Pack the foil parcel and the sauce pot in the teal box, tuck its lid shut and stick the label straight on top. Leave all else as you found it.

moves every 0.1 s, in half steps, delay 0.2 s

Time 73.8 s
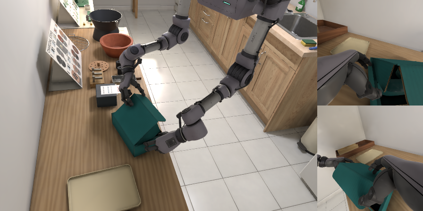C542 R494698477559568456440502420080t516498624i525594625m505593625r489540566l473537559e545649562 L517717428455571555573493568072t517498624i524411625m505410625r489460566l473463560e608648471

R509508506493506510500t499505501m500498500 Lt488491499
R516514510487512518500t500518501i499491501m500492500r500500498l500500498
R518518513483514523500t501523499i499489501m500489499r500500497 L506512506t488490499
R517520511483514523500t500513500i500494501m500493500l500500497
R506522506486510520500t499499500i500502500m500498500r500500497 Lt488490499
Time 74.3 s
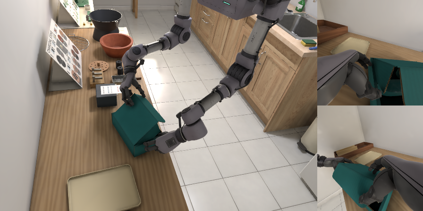C542 R495700478553569451436494423073t515504625i524591626m505592625r489540565l473537559e550649565 L516717428455571555573493568072t516498624i524411625m505410625r489460566l473463560e608648471

R496524499490504516500t499492500i501506500m500501500r500501498l500501498
R483522492494502511500t499502499i500496499m500493500 Lt487489499
R482520490497502506500m500494500
R486520492499500504500r500500499l500500499 Lt487489500
R489522494m500494500r500500498l500501498
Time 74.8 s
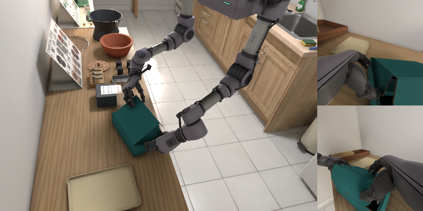C542 R494705477537571440434475429061t517510625i524584626m505587625r488541561l473538555e552649568 L517717428456571555573492568071t516497624i524411625m505410625r489460566l473463560e608648471

R493518499t498503500i500501500m500495500 Lt487488499
R499514501t498501500m500496500 Lt488488499
Rt498500500i500502500r500500501l500499501
R501510501501500499500t498500500m500496500r500500502l500499502 Lt488487499
Rt498500500r500500503l500499502
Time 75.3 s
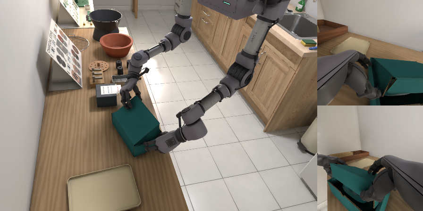C542 R492707476536571439434473430060t517510625i524582625m505588625r488541559l472539553e550649567 L517717428456571555573492568071t516497625i524411625m505410625r489460566l473463560e608648471

R503508503i500501500m500496500l500500502
Rt498501500r500499502l500500502
Lt488487499
Rr500500501
Ri500501500m500496500r500500501l500500501
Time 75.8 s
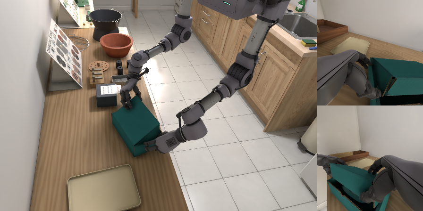C542 R492707476536570439434472430064t517507625i524584625m505588625r489540563l473538557e549649567 L517717428456571555573492568071t516497625i524411625m505410625r489460566l473463560e608648471

R504516504500500503500 Lt488486498
R507530507499498507500r500500501
R511538508501498504500
R510538507506500497500 Lt488486499
R507524504506500494500
